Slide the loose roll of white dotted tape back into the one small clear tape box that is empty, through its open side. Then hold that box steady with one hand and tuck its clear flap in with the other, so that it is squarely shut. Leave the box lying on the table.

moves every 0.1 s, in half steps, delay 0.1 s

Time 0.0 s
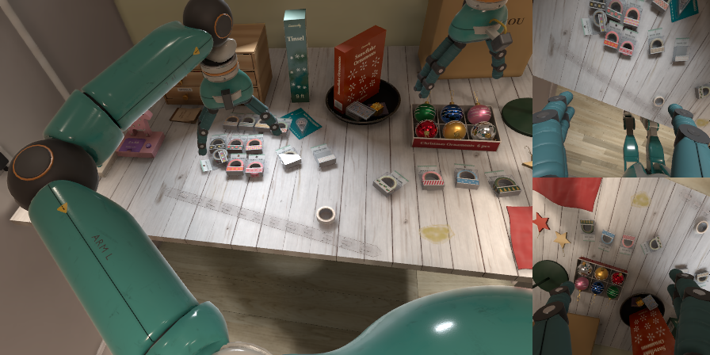C549 R580614397501600500401501485126t500425646i512574647m488574647e633568347 L471620379499600500599501516126t500575645i512426647m488426647e427574320

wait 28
R489508496500492500500t500501500i500499500m500499500 L507508506500492500500t500498500i500502500m500502500
R476516489502482502500t500510500i500490500m500490500 L516516513498482498500t500490500i500510500m500510500
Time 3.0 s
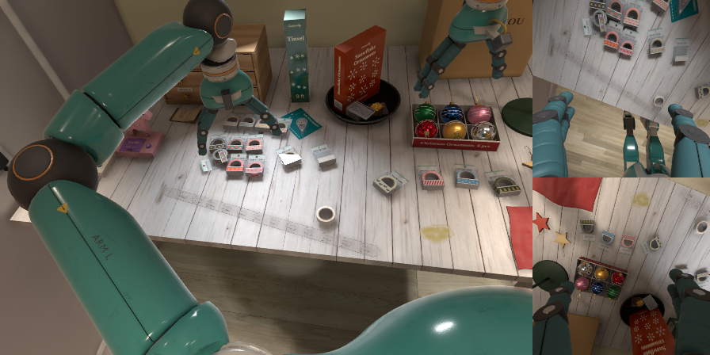C549 R579614397501600500401501484126t500425646i512574647m488574647e632569347 L471620379499600500599501517126t500575645i512426647m488426647e428574320

R463524482502472502500t500512500i500488500m500488500 L526524520496474497500t500488500i500512500m500512500
R454528478501466504500t500511500i500489500m500489500 L532528523497468495500t500489500i500511500m500511500
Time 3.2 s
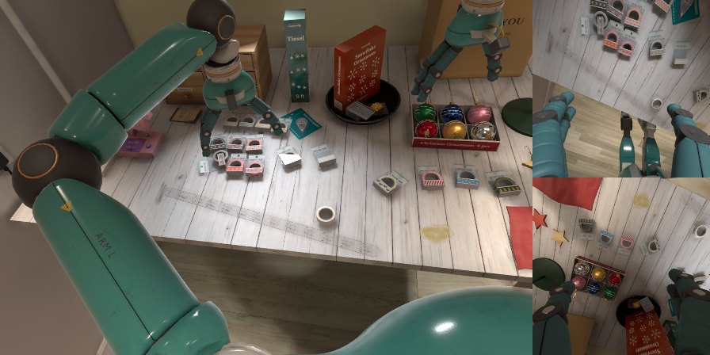C549 R577616396500600501402500478126t500428646i512571647m488571647e632569348 L472622380500600499597500523126t500572646i512429647m488429647e429575321

R450532477501464504500t500508499i500490499m500490499 L533530525499464496500t500492500i500511500m500511500
R450532477501464504500t500506500i500489500m500489500 L533530527499464496500t500494500i500511500m500511500
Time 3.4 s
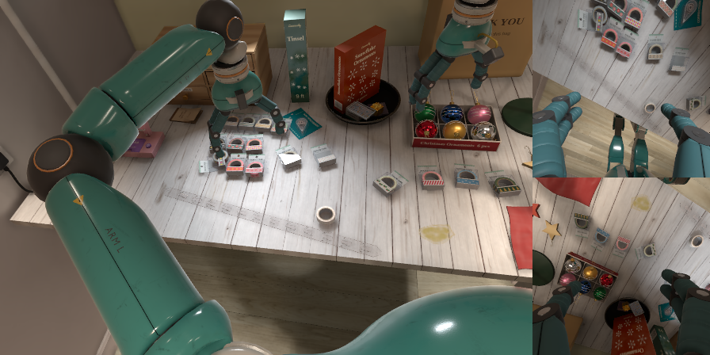C549 R572619394499600501406499466108t500436646i512562647m488562647e631570349 L476625383502600498594499534109t500564646i512438647m488438647e431576324

R450532477501464504500t500506500i500489500m500489500 L533532525496464497500t500494500i500511500m500511500
R450532475501464504500t500506500i500488500m500488500 L533532525496464497500t500494500i500511500m500511500
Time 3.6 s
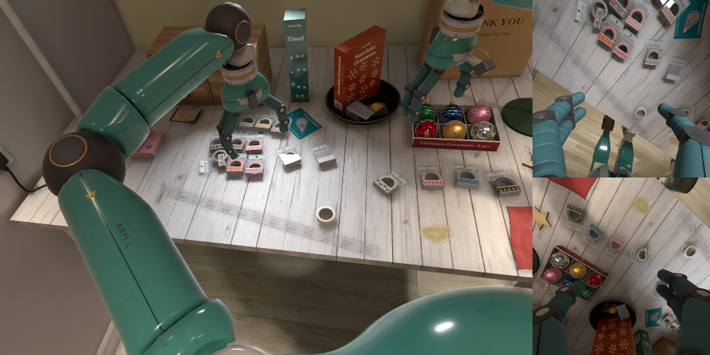C549 R567622391497600501411498454098t500441646i512556647m488556647e630572350 L479628386503600498589498546098t500559646i512444647m488444647e434578326

R450532475502464502500t500507500i500489500m500489500 L533532525497464495500t500493500i500511500m500511500
R450532477502464502500t500508500i500489500m500489500 L533530525497466495500t500493500i500511500m500511500
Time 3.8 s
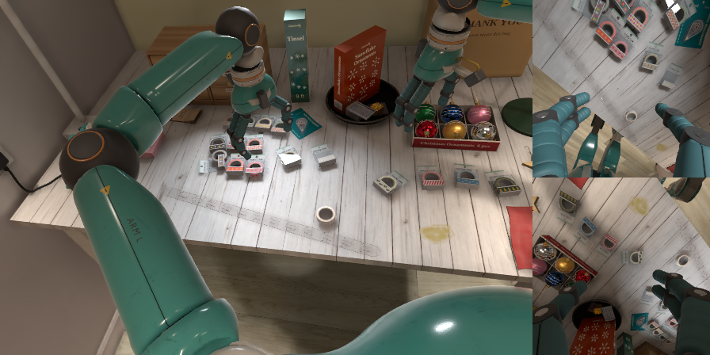C549 R561626389496600501418497442088t500444646i512549647m488549647e628573351 L483632388505600497582498558088t500556646i512450647m488450647e437580329

R450532477501464504500t500508500i500488500m500488500 L533532527499466496500t500492500i500511500m500511500
R450532477501464504500t500509500i500495500m500495500 L533532527499464496500t500491500i500505500m500505500
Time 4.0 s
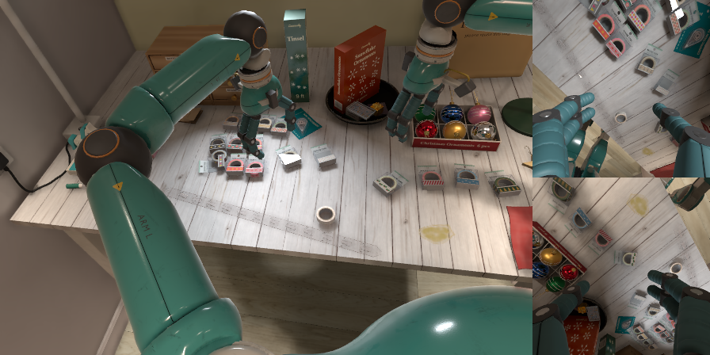C549 R556629386495600501427497432077t500448646i512543647m488543647e625575353 L486635391507600496574497568078t500552646i512457647m488457647e440581332

R450530477501464504500t500509500i500495500m500495500 L533532525497464495500t500491500i500504500m500504500
R450530477501464504500t500509500i500497500m500497500e473514513 L534530523496464497500t500491500
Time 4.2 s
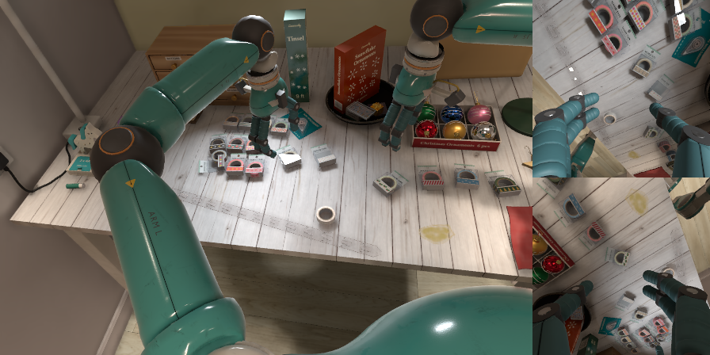C549 R550633384493600501437496423067t500453646i512537647m488537647e623577355 L490638394509600497564497577068t500547646i512462647m488462647e444583334

R450532475501464504500t500509500e471512512 L533530525498464498500t500500499i500504499m500504499
R450532477501464504500t500507499i500493499m500493499 L533530525499464496500t500489498i500511498m500511498
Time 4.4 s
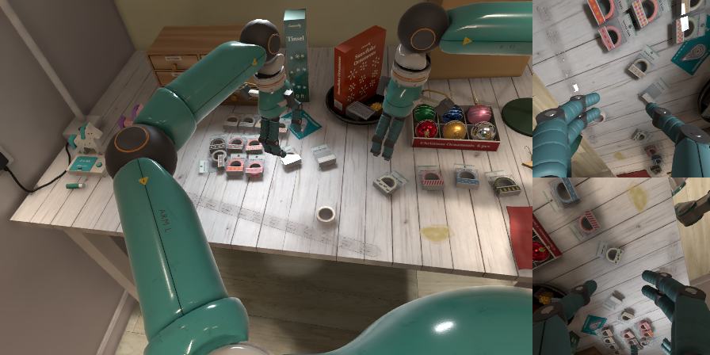C549 R545636381492600500448496415060t500459646i512536647m488536647e619579356 L494642397510599497553497585062t500542646i512463647m488463647e447585336

R450532477501464504500t500502500i500499500m500499500 L532532525497464495500t500497500i500502500m500502500
R450532477501464504500t500508499i500494499m500494499 L530532523497466495500t500485498i500508499m500508499
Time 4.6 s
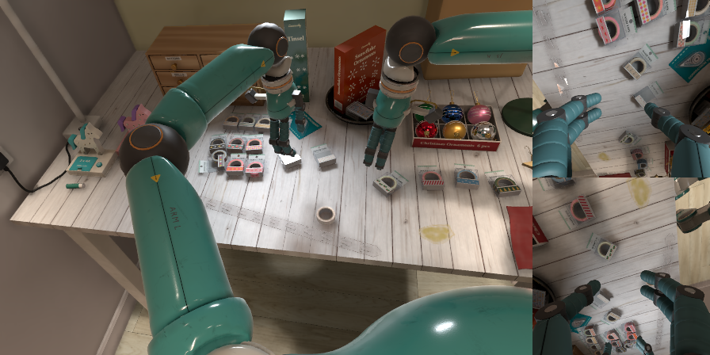C549 R539639379491600499460495408053t500464646i512534647m488534647e616580358 L497645400512599498541497591057t500540645i512467646m488467646e451587337

R452532476501464504500t500501500i500502500m500502500 L530532523499466496500t500501501i500495501m500495501
R452532478501464504500 L530532523498468498500t500502500
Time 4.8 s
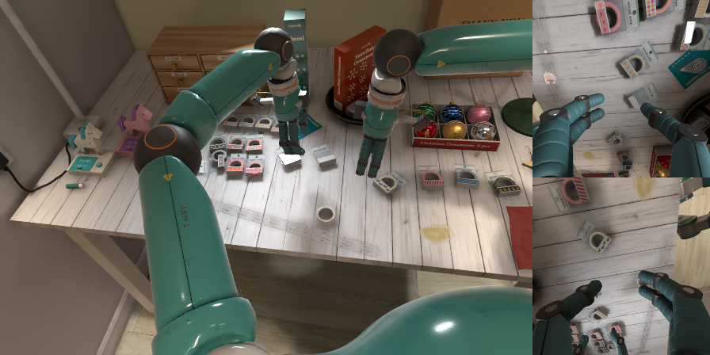C549 R534643376489599498473495404049t500465645i512532647m488532647e612583359 L501648402514599498529498596048t500534645i512469646m488469646e454589339

R451532480501464504500 L532540525496468497500
R453532480501464504500 L532548525496470497500
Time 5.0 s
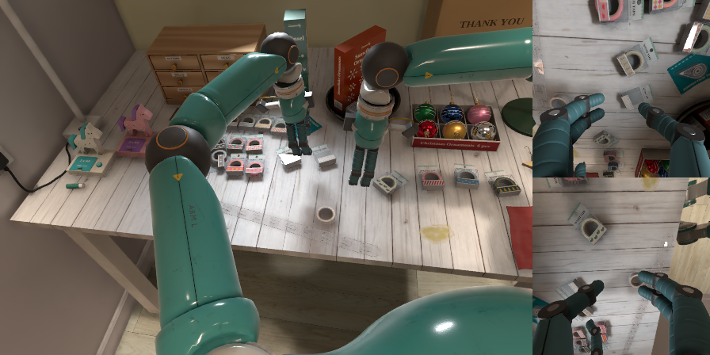C549 R529646374488599497486495401048t500467645i512532646m488532646e608585360 L504652405515599499517498599049t500534645i512467646m488467646e458591340

R457534481503464505500 L526544520498474498500
R459536481504464503500 L519532514500480498500
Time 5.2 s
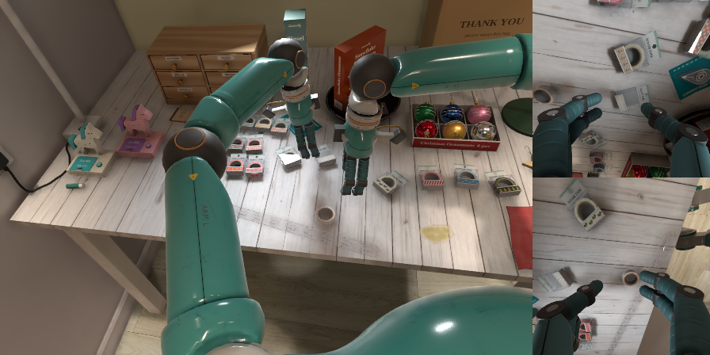C549 R524650372487599496500496400050t500466645i512533646m488533646e604588361 L507657407516599499505500600054t500536645i512465647m488465647e463595342

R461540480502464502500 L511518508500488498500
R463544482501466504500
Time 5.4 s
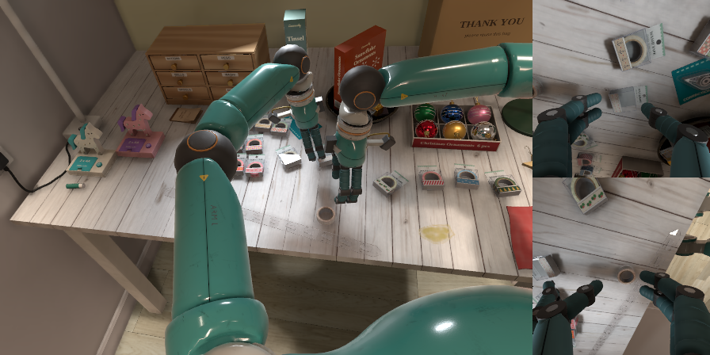C549 R518655369487599495517497401050t500466645i512533646m488533646e598592362 L510661409517599501496500600054t500536645i512465647m488465647e466597342

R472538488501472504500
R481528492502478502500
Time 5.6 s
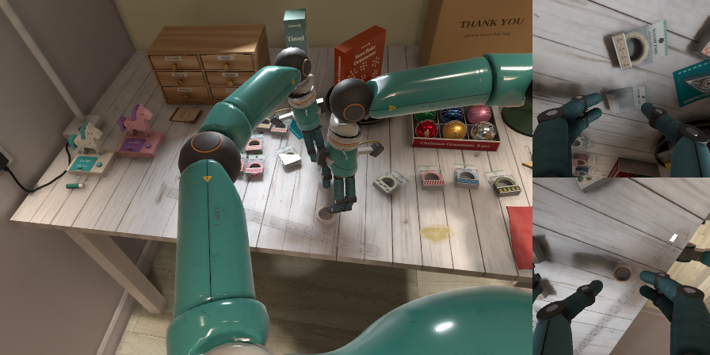C549 R514659367486599493529497404050t500466645i512533646m488533646e595595362 L510661409517598501495500600054t500536645i512465647m488465647e466597342

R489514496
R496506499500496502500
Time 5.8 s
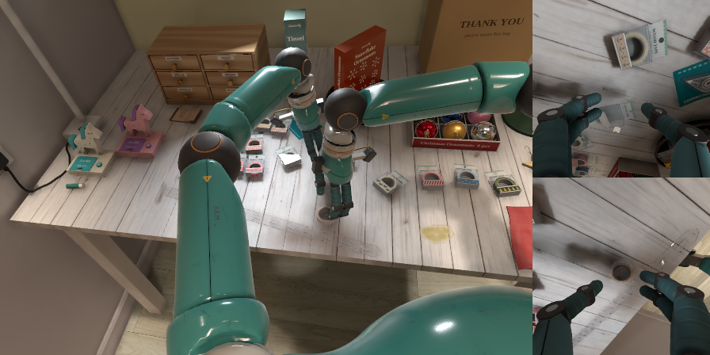C549 R513662367486599493536498407050t500466645i512533646m488533646e594596362 L510661409517598501495500600054t500536645i512465647m488465647e466597342

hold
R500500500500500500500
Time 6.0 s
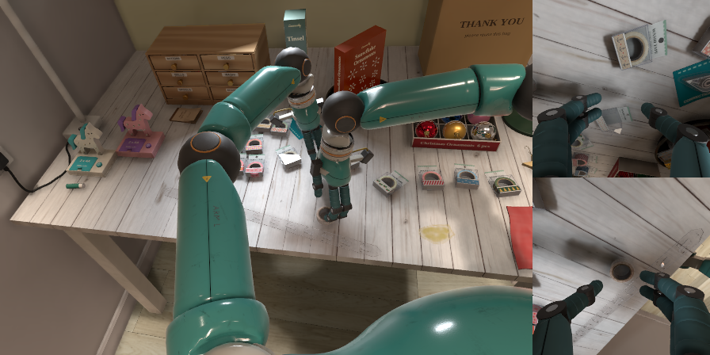C549 R512662367486599493536498407050t500466645i512533646m488533646e594596362 L510661409517598501495500600054t500536645i512465647m488465647e466597342

R500498498500502500500 L502500498
R502500500500508500500 L518500494500496500500
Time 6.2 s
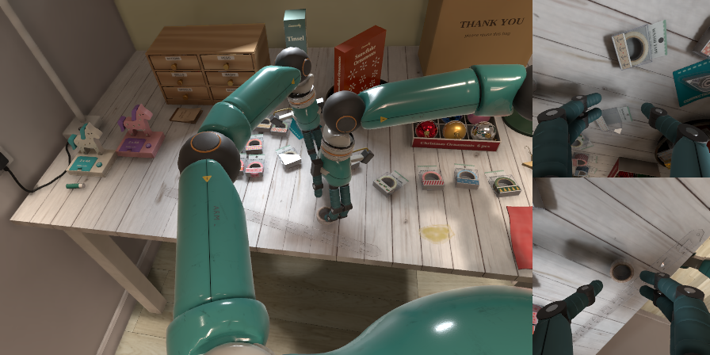C549 R512662367486599493536498407050t500466645i512533646m488533646e594596362 L510661409517598501495500600054t500536645i512465647m488465647e466597342

R504502503500516502500 L533500487500492500500
R505502503499518504500 L543500480500492500500
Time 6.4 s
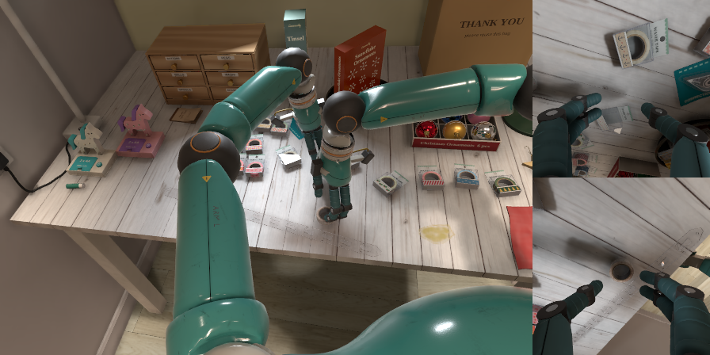C549 R512662367486599493534498406050t500466645i512533646m488533646e594596362 L511661409517598501494500600054t500536645i512465647m488465647e466597342

R504502503499518504500 L543500480500492500500
L543502480500492500500
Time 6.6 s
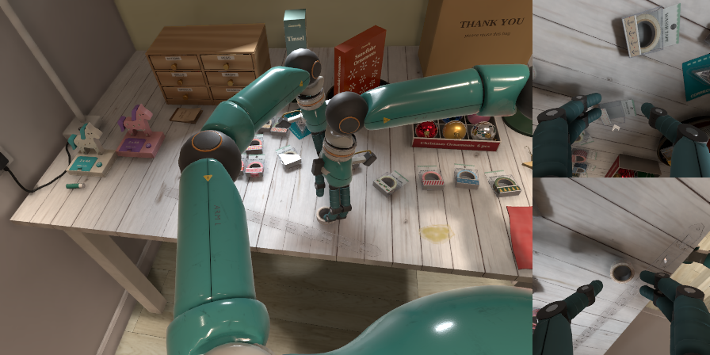C549 R513662367484598494528498404050t500466645i512533646m488533646e595597362 L516661407517598502491500600054t500536645i512465647m488465647e467597342

L541502482500492500500
L525500489500494500500
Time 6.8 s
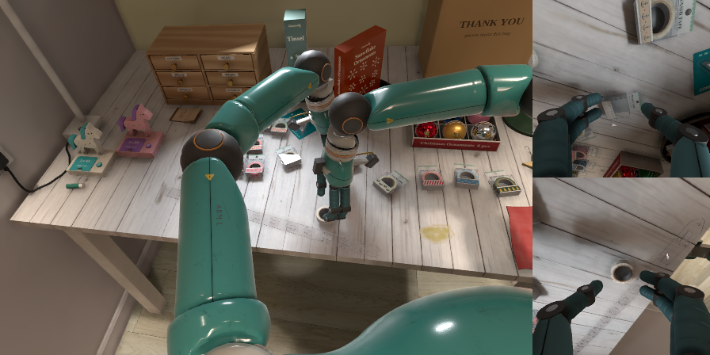C549 R513663367483598494523498403050t500466645i512533646m488533646e596597362 L521662405517598503488500599054t500536645i512465647m488465647e467597343

hold
hold
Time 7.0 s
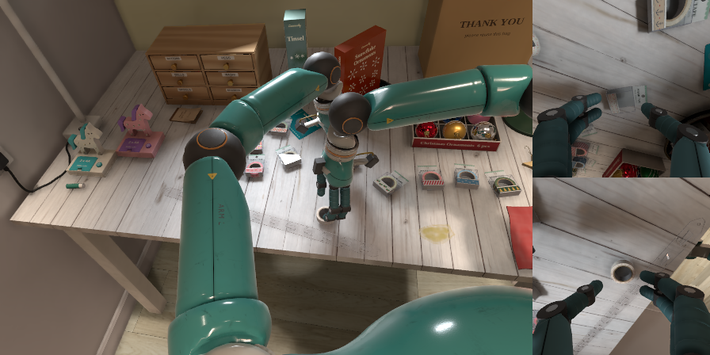C549 R513663367483598494523498403050t500466645i512533646m488533646e596597362 L524662403517599503486499599054t500536645i512465647m488465647e468596343

hold
hold
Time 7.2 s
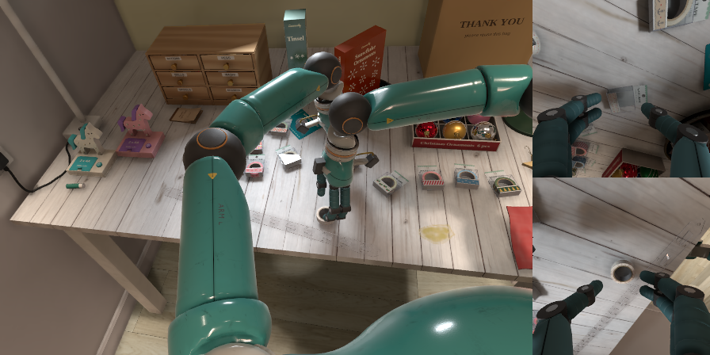C549 R513663367483598494523498403050t500466645i512533646m488533646e596597362 L524662403517598503485499599054t500536645i512465647m488465647e468596343

R500516498 L502518500
R498534498e498512500 L502534500
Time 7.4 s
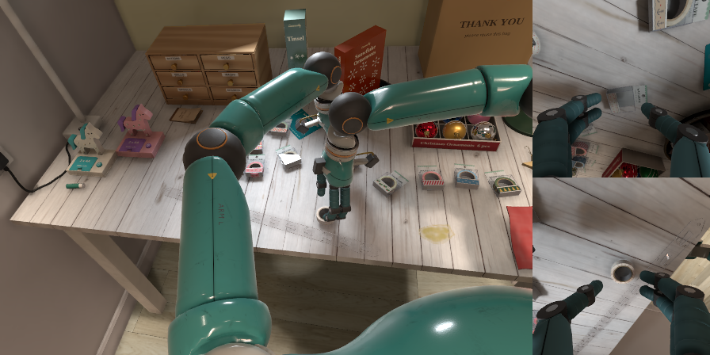C549 R513663367483598494523499403050t500466645i512533646m488533646e596597362 L524662404517598503485499599054t500536645i512465647m488465647e468596343

R498538498 L502538500
R498528500 L502528500
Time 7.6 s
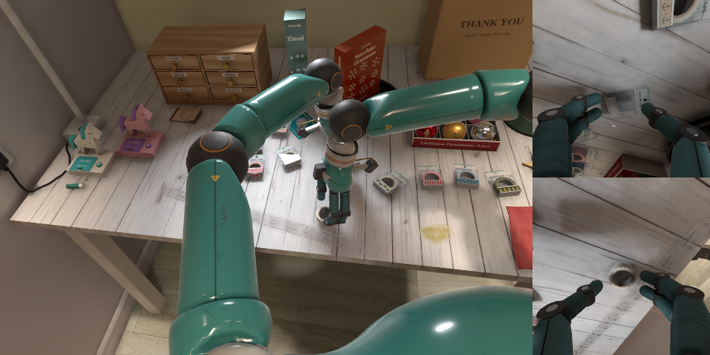C549 R513667367483598494523498403050t500466645i512533646m488533646e596598362 L524666404517599503485500599054t500536645i512465647m488465647e469598343

R500518500500502500500 L500518500
R500510500 L500510500
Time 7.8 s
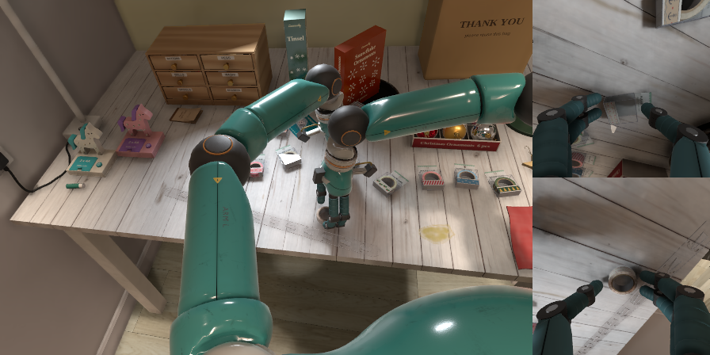C549 R513670367483598494523498403050t500466645i512533646m488533646e595600362 L524669404517599503486500599054t500536645i512465647m488465647e469600343

hold
L500502500
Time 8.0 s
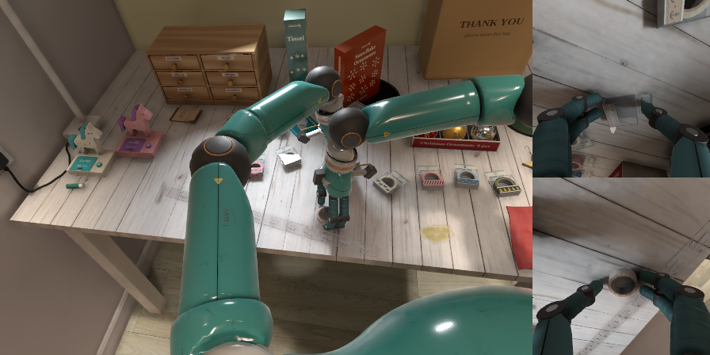C549 R513671367483598494523498403050t500466645i512533646m488533646e595600362 L524670404517599503486500599054t500536645i512465647m488465647e470601343

hold
R500500500
Rt500504500i500496500m500496500 Lt500496500i500504500m500504500
Rt500512500i500488500m500488500 Lt500488500i500512500m500512500
hold
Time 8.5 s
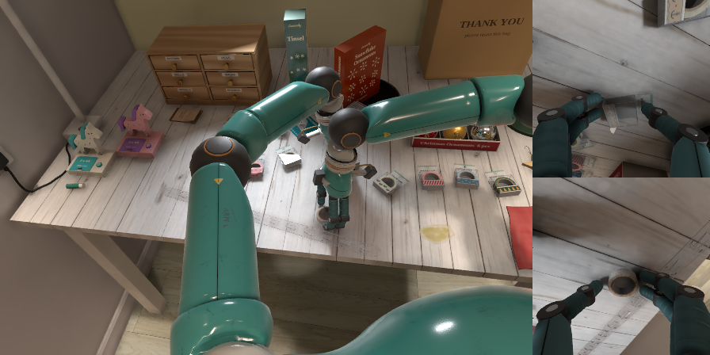C549 R513671367483598494523498403047t500467645i512532646m488532646e595600362 L524670404517599503486499599051t500535645i512466647m488466647e470601343

Rt500503500i500498500m500498500 Lt500497499i500503499m500503499
Rt500504498i500497499m500497499 Lt500496499i500502499m500505499
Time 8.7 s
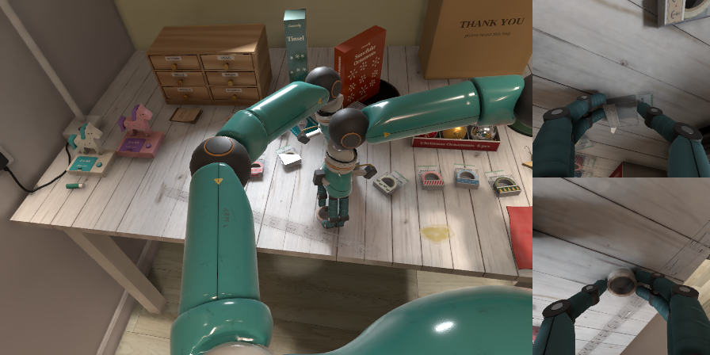C549 R513671367483598494523498403036t500473646i512526647m488526647e595600362 L524670404517598503486499599040t500529646i512473647m488471647e470601343

Rt500508497i500495498m500494498 Lt500493498i500503499m500507498
Li500504499
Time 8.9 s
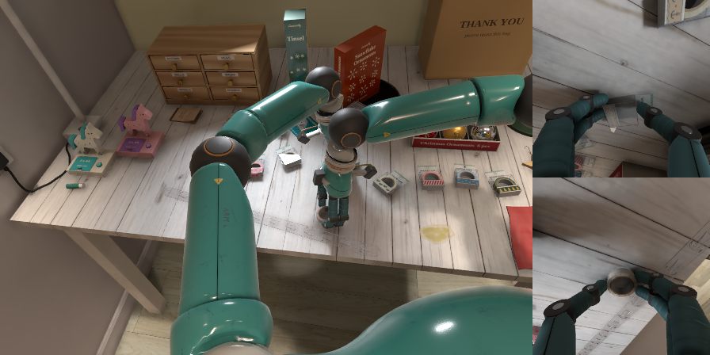C549 R513671367483598494523498403037t500473646i512526647m488527647e595600362 L524670404517598503485499599040t500529645i512474646m488471647e470601343

Rt500508498i500494499m500493498 Lt500491498i500505499m500509498
Rt500505499i500496499m500495499 Lm500510498
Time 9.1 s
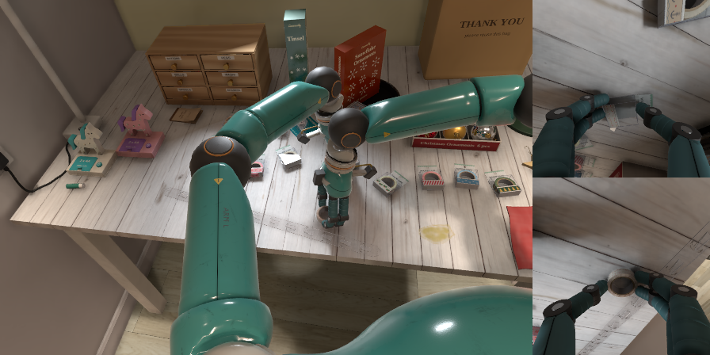C549 R513671367483598494523498403035t500474645i512526646m488526646e595600362 L524670404517598503485500599038t500528645i512476646m488471647e470601343

hold
hold
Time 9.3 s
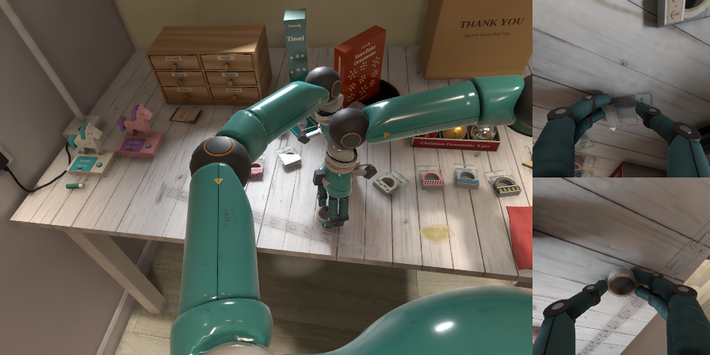C549 R513671367483598494523498403035t500474645i512526646m488526646e595600362 L524670404517598503485499599036t500528645i512478645m488471647e470601343

hold
hold
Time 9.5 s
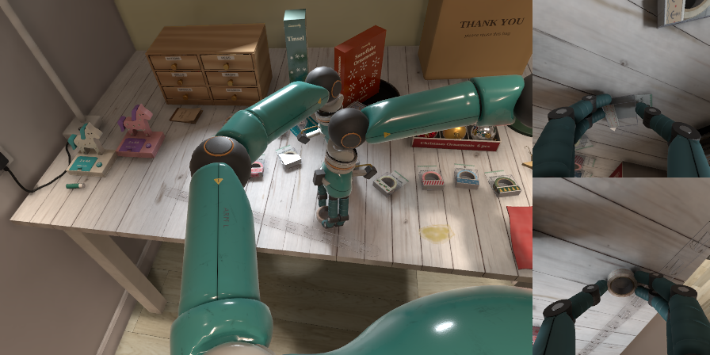C549 R513671367483598494523498403035t500474645i512525646m488526646e595600362 L524670404517598503485499599036t500527645i512479645m488471647e470601343

R501492504 L495492497
R507482508 L485484495
R529480506 L460482498
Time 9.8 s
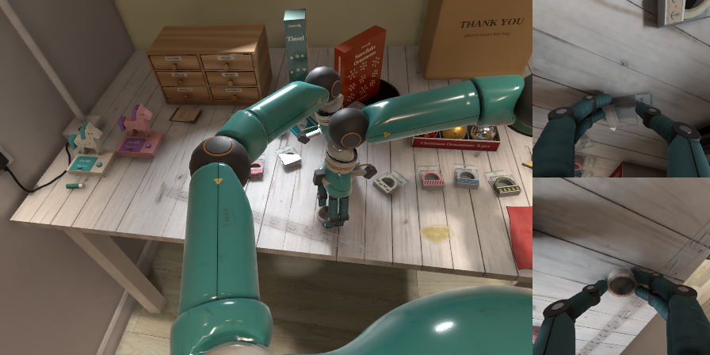C549 R513670367483598494523498403035t500474645i512525646m488526646e596599362 L523669403517599503485499599036t500527645i512479645m488471647e467600342

R554484503 L437488497e449484491
R571492511500496500500 L430494475500508500500
